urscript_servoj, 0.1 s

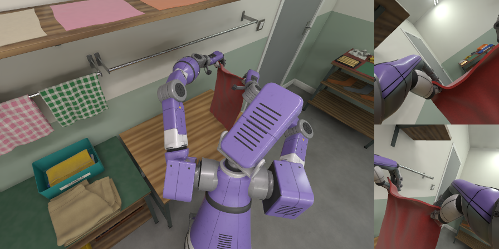R joints 110 28 -58 111 19 -94 79, 617 -64 464, 67 13 -73, 73 -30 62, 0, tips 16 41 124, 22 52 126, 6 51 127, -13 47 122. L joints 153 18 -146 56 36 26 101, 740 60 466, 47 -41 -78, -57 53 -62, 0, tips 16 -45 122, 20 -57 126, 3 -52 124, -12 -50 122. Torso joints 438. Base. Camera -262 133 1052, 65 8 -75, 15 -99 2
servoj([1.9269, 0.4884, -1.0131, 1.9332, 0.3239, -1.6414, 1.3786]) # right
rq_move(255) # right
set_thumb([0.016, 0.041, 0.124]) # right
set_index([0.022, 0.052, 0.126]) # right
set_middle([0.006, 0.051, 0.127]) # right
set_ring([-0.013, 0.047, 0.122]) # right
servoj([2.6717, 0.3061, -2.5437, 0.9838, 0.6217, 0.4544, 1.7681]) # left
rq_move(255) # left
set_thumb([0.016, -0.045, 0.122]) # left
set_index([0.020, -0.057, 0.126]) # left
set_middle([0.003, -0.052, 0.124]) # left
set_ring([-0.012, -0.050, 0.122]) # left
set_torso([0.438])
set_base([0.000, 0.000, 0.0000])

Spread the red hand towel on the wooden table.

servoj([1.9180, 0.4633, -1.0242, 1.9374, 0.3269, -1.6934, 1.4029]) # right
set_thumb([0.020, 0.079, 0.102]) # right
set_index([0.018, 0.026, 0.113]) # right
set_middle([0.005, 0.037, 0.119]) # right
servoj([2.6431, 0.3308, -2.5084, 0.9737, 0.5038, 0.4864, 1.8497]) # left
set_thumb([0.020, -0.075, 0.105]) # left
set_index([0.019, -0.034, 0.115]) # left
set_middle([0.005, -0.045, 0.120]) # left
set_base([0.000, 0.000, -0.0003])
